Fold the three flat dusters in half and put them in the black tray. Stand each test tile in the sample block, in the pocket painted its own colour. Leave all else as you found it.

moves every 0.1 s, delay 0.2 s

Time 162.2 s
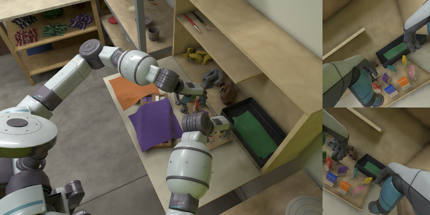C552 R551740393507600503590492543062t522517653i529599654m506599654e495703268 L531739436508600503409509459062t521483653i530401654m506401655e410705491

R447506519498499503500 L450506516499500503500e459503524
R450506518 L451507516498500503500
R452506516499499503500t500501500i500499500 L454506515498501504500
R456507514499499503500 L457507513
R462507512499499503500 L463507511499501503500
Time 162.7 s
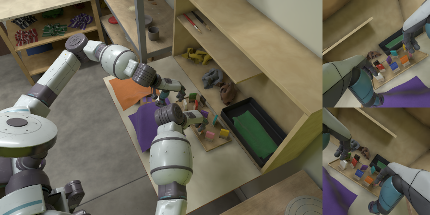C552 R524742401504600502589496544061t522517653i530599654m506598654e496700273 L505742444505600502409505459062t521483653i530401654m506401655e389707505

R467508510499499503500 L467508508499501503500e472503510
R472510507e501497510 L472510505
R475513504499500501500e501498509 L476512503
R478515504e501498508 L479515502
R480518503 L481518502
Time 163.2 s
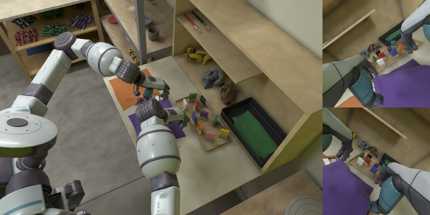C552 R506746407500600500589500546060t522518653i530598654m506598654e497699280 L487746449501600500408501461062t521483653i530401654m506401655e373710511

R484518503 L484518502
R487515502 L488515501
R492509501 L493508500
hold
hold
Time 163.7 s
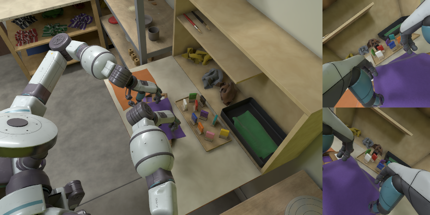C552 R496754408500600500589500546060t522518653i530598654m506598654e498700283 L478753450501600500408501461062t521483653i530401654m506401655e365715514

hold
R500502500 L500503500
R500504500 L500505500
R500507500 L500507500
R500507500 L500507500
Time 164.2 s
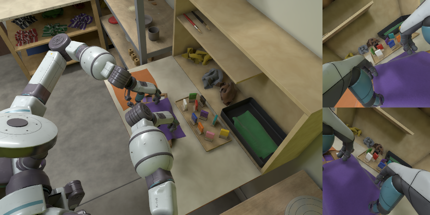C552 R495755408500600500589500546060t522518653i530598654m506598654e498700283 L477755450500600500408500461062t521483653i530401654m506401655e365715514

R500508500 L500508500
R500508500 L500508499
R500508500 L500507499
R500506500 L500506500
R501504500
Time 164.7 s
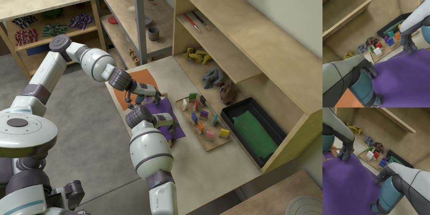C552 R495759408500600500589500546060t522518653i530598654m506598654e498702283 L477758450500600500408500461062t521483653i530401654m506401655e365717515

L500503500
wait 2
Lm500499500
Lt500499500m500501500
Rt500508500i500495500m500498500 Lt501493500i500504500m500502500
Rt501516498i499490499m500495499 Lt501487499i499508499m500504499
R500502500t501523496i499486498m500492498 Lt501481498i499511499m500506499
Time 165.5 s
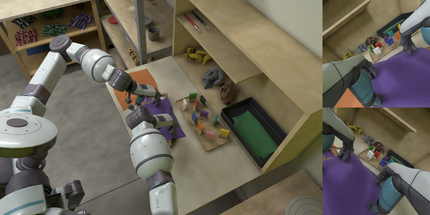C552 R495759408500600500589500546060t522518653i530598654m506598654e498703283 L477759450500600500408500461062t521483653i530401654m506401655e365717515

Rt502524495i500485497m500490498 Lt502475496i500515498m500509499
Rt501512498i500491499 Lt501483497i500511499m500508499
Rt500501501i500497501m500495501 Lt500494499i500506499
Rt499494502i500501501 Lt499503501i500501500m500504500
Rt499494502i500502501m500498501 Lt499505502i500500501
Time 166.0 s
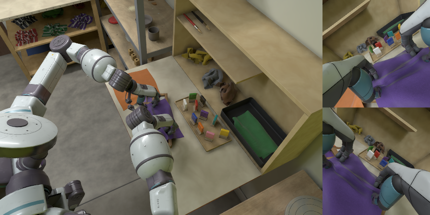C552 R495760408500600500589500546021t523543649i530581652m506588652e498703283 L477759450500600500408500461025t523459650i530416653m506410653e365718515

Rt499493502i500503501m500500501 Lt499506502i500498501m500501501
Rt499490502i500507501m500503501 Lt499511502i500494501m500497501
Rt499488502i500509501m500505501 Lt499514502i500491501m500494501
Rt499489502m500506501 Lt499514501i500492501
Rt500490501 Lt500513501i500494501
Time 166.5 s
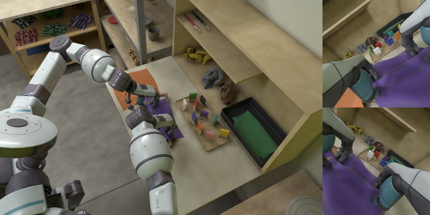C552 R495760408500600500589500546029t522535652i530584654m506586654e498703283 L477759450501600500408501461028t522463652i530416653m506413654e365718515

Rt500492500m500503500 Lt500511501i500496501
Rt500493500m500502500
Rt500499500i500499500m500499500 Lt500500501i500500501m500502500
Rt500505500m500499500 Lt500495500i500502500m500501500
Rt501513498i500494499m500496499 Lt501487498i500507498m500503499
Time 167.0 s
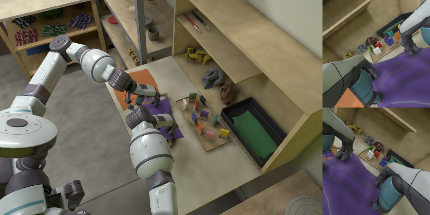C552 R495759408500600500589500546047t521523653i530591654m506592654e498703283 L477759450501600500408501461050t521478653i530408655m506408654e365717515

Rt502521496i500489498m500494499 Lt501479496i500513497m500505498
Rt502525494i500485497m500492498 Lt502477495i500514497m500507498
Rt502520495i500487497m500492499 Lt502479495i500513498m500507499
Rt500509498 Lt501489498i500508499m500506500
Rt500501501i500497500 Lt500498500i500503500
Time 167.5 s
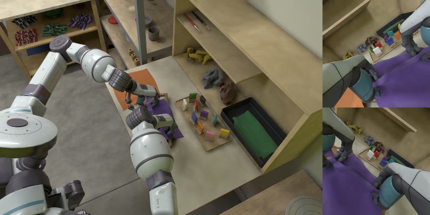C552 R495760408500600500589500546015t523546649i530578652m506584653e498703283 L477759450500600500408500461019t523457650i530421652m506415652e365718515

Rt499498502i500498501m500499501 Lt499504502i500499501m500502501
Rt499498502 Lt499506502
Rt499498501m500499501 Lt499506502i500497501
Rm500498500 Lt499504502i500499501m500501501
Lt500500501i500501501m500502501
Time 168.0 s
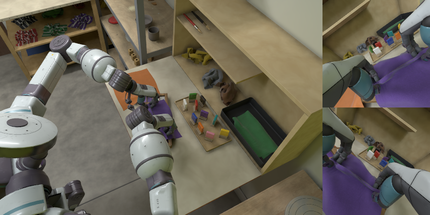C552 R495760408500600500589500546013t522545651i530577653m506580653e498703283 L477759450500600500408500461012t523455650i530425653m506420653e365718515

Rt500501500m500498500 Lt500496499i500504499m500503500
Rt500507499i500495499m500497500 Lt501487496i500510497m500506498
Rt501514495i500490497m500495498 Lt501483494i500511496m500507498
Rt502519493i500486496m500493498 Lt501484495i500510497
Rt502520493i500486496m500493498 Lt501486495i500510497m500505499
Ri499486495 Lt501485494m500504499
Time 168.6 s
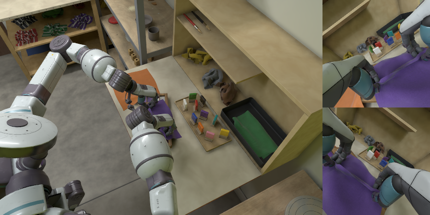C552 R495760408500600500589500546009t522546651i530575653m506576653e498703283 L477760450500600500408500461001t523449649i530429652m506426652e365718515

Rt501514494i499489496m500496499 Lt501485494i499512496m500504499
Rt501515494i499488496 Lt501484494i499513496m500504500
Ri500487496m501496499
Lt502483493i500514495
Rt502516494i500486495m501495499 Lt502482493i500515495m501504499
hold
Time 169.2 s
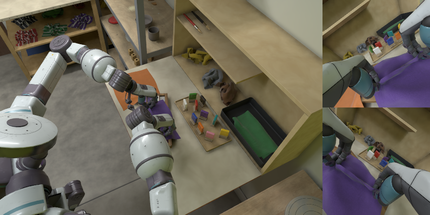C552 R495760408500600500589500546000t523553650i530571653m506571652e498703283 L477760450500600500408500461000t522448650i530429653m506432652e365718515

Rt501517493 Lt502482493i499516494
Rt501518493i499485495m500495498 Lt502481493m500503499
Lt502484494i499515495m500502499
Ri499485494m500494498 Lt502482493i499516494m500503499
Rt501519492i499484494 Lt502481492i499518494m500504499
Rm500494498 Lt502480492
Li498518493
Rm500494498 Lt502479491m500504498
R500501500 Li498519492
R500498500t502520492 L500498501
R501494500i500483494 L500494501
R501489499 L500489501e500493499
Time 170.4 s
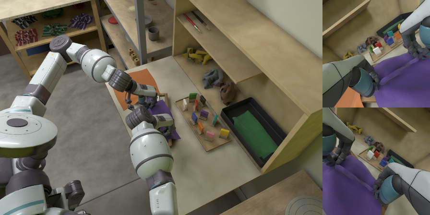C552 R495760408500600500589500546000t523552651i529571654m506569653e498703283 L477759450500600500408500461000t522448651i530429655m506434652e365718515

R500486499i500482493m501494497 L500486500e500491499
R500482499t501521491m501494497 L500482499e501489499
R501479499501500499500 L500480500500500499500
R502475499501500498500t501521491 L501476500501500498500
R502472499501500498500 L501472501
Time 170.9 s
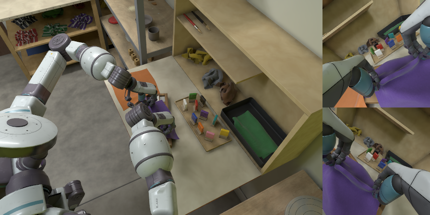C552 R495754408500600500589500546000t524552651i531570654m506568653e498701283 L477754450500600500408500461000t522448651i530429655m506434652e365714514

R502469500501500498500e495484498 L501468500501500498500
R503466500501500498500e494482498 L501467500501500498500
R503466500501500498500e494483500 L502466500501500498500
R502466500501500498500e495486500 L502466500501500498500
R503468500501500498500e495486499 L502468500
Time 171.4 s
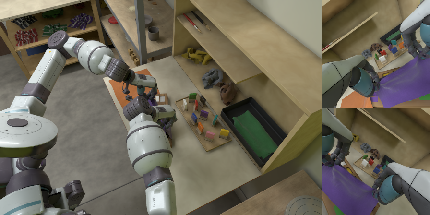C552 R497740408503600502589496546000t524552651i531571654m507568653e496694282 L478740450504600501408504461000t522448651i530429655m506434652e365709513

R503470500501500498500 L502470500501500498500
R502474500501500498500 L501474500501500498500
R502479500e499497501 L501479501501499498500
R501487500500500499500e501502502 L501487501
R501496500
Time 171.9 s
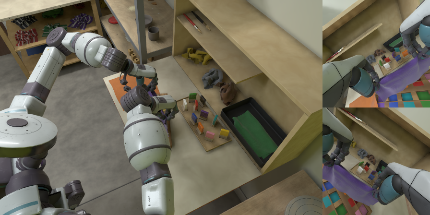C552 R498725408507600503589493546000t524552651i531571654m507568653e493687281 L479724450507600503408508461000t522448651i530429655m506434652e367703512

R501500500
hold
L499500500
hold
hold
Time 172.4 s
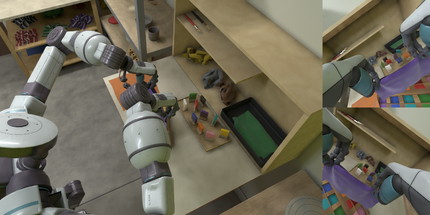C552 R499721408507600503589492546000t524552651i531571654m507568653e494688282 L479721450508600503408508461000t522448651i530429655m506434652e367702511

hold
hold
hold
hold
hold
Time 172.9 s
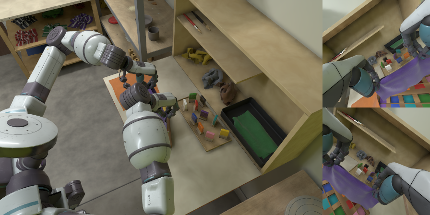C552 R498721408507600503589492546000t524552651i531571654m507568653e493688282 L479721450508600503408509461000t522448651i530429655m506434652e367702511

hold
hold
hold
hold
hold
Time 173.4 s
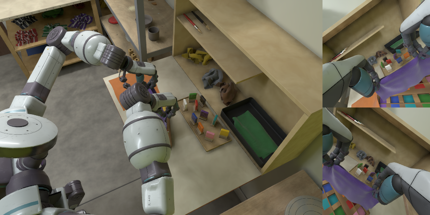C552 R498721408507600503589492546000t524552651i531571654m507568653e493688282 L479721450508600503408509461000t522448651i530429655m506434652e367702511

hold
hold
hold
R509499495501500499500 L509499496501500499500e507495497
R518498490502500498500 L518499491501500497500e515494494
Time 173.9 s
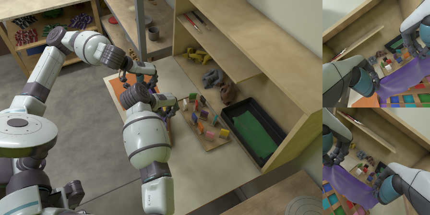C552 R498721408507600503589492546000t524552651i531571654m507568653e493688282 L479721450508600503408509461000t522448651i530429655m506434652e367702511

R527498485502500497500 L527498486501501497500e522493492
R532498483502500497500 L530498484501500497500
R534497483501500497500 L534497483502500497500
R537497481501500497500 L535498483502500497500
R539497481502500497500 L538497482502500497500
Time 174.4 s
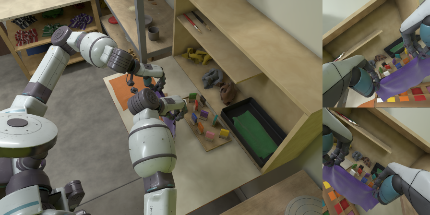C552 R509720403511599506588487546000t524552651i531571654m507568653e493690276 L490720444512599505409513461000t522448651i530429655m506434652e375699508

R541496480502500497500 L540496481501500496500e535494482
R542496479502501496500 L542496480501500496500e534493481
R543497480502501496500 L542496481501500496500e534493479
R543498481502500496500 L542497482502500496500e533495479
R543498483501500497500 L542498484502500496500e532498479
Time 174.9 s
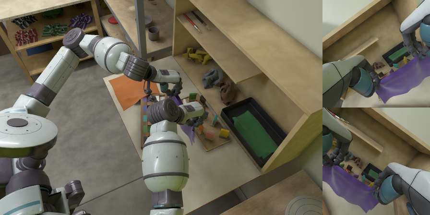C552 R529718394516598508588482545000t524552651i531571654m507568653e492696266 L510718435517598507409518461000t522448651i530429655m506434652e392697500

R542498484501500497500 L542498486502500496500e530498479
R540499487502500496500 L540499488501500496500e527499480
R540500488503500495500 L539500490502500495500
R540501489503500494500 L539501491502500494500
R541501490503500494500 L541502491503500493500
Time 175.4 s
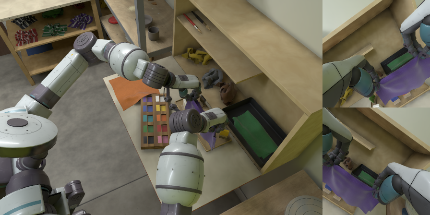C552 R550717386521597511586476545000t524552651i531571654m507568653e491700260 L530717428522597509411524462000t522448651i530429655m506434652e408695489

R542502490503500493500e500507495 L542502491503500493500e524503479
R544503490504501493500 L542502492503500493500e523503479
R544502491504501493500 L542502493503500493500e522504479
R543502493504500493500 L542503495503500492500e522506479
R542503495503500493500 L543504497503500492500e521507479
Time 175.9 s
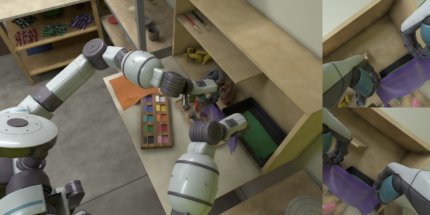C552 R571718382531594516584466543000t524552651i531571654m507568653e491705257 L551718423531594513413534463000t522448651i530429655m506434652e421696479

R541504498503500493500 L541504500503500493500e518508481
R540503501503500493500 L539504502503500493500e518508481
R537504504504500493500 L536503506503500493500
R534504507504500494500 L533503509503500493500
R532506510503500494500 L531506512503500494500
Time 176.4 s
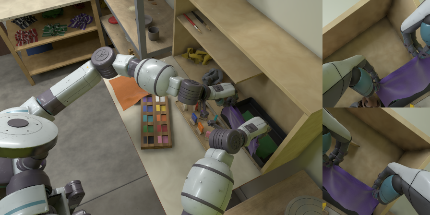C552 R591719381540589520579455541000t524552651i531571654m507568653e493709260 L572719422541589518418545465000t522448651i530429655m506434652e431699468

R532506513502500495500 L531508515502500495500e510510489
R532510514502501496500 L531510516502500495500e511510487
R531511514502501496500 L531512517501500496500e512511486
R531515514502500496500 L531515516501500496500e512514485
R532516514502500496500 L531515516502500496500
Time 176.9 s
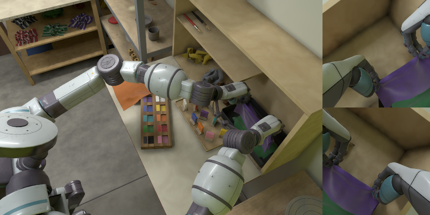C552 R608722386546585524576448539000t524552651i531571654m507568653e497712269 L588722427548585521422553467000t522448651i530429655m506434652e438704460

R531516514502500496500 L530516515502500496500
R529518513 L528518515502500496500
R527516512502500496500 L527516515502500496500
R524515512502500496500 L524515513502500496500
R521513509502501496500 L520512512501500496500
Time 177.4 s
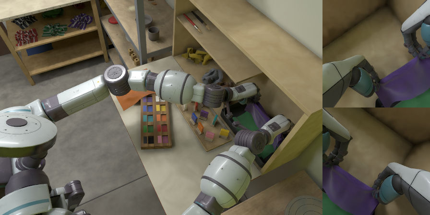C552 R623730393550582526573443538000t524552651i531571654m507568653e501717282 L603730434553582522424557468000t522448651i530429655m506434652e444711451

R518509508502501496500 L517510510501500496500
R511505505 L510505508
L504503504
R500499500
hold
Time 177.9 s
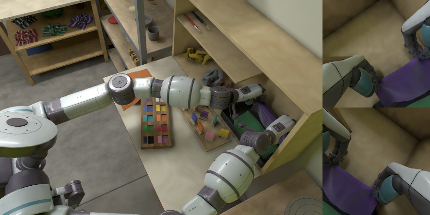C552 R632735397555579528570439536000t524552651i531571654m507568653e502721292 L612735438556579523427561469000t522448651i530429655m506434652e449717442

hold
hold
hold
R500500500
hold
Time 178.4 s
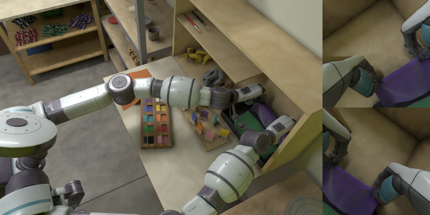C552 R631735397555579528570438536000t524552651i531571654m507568653e502721292 L612735438557579523427561469000t522448651i530429655m506434652e449718442

hold
hold
hold
hold
hold
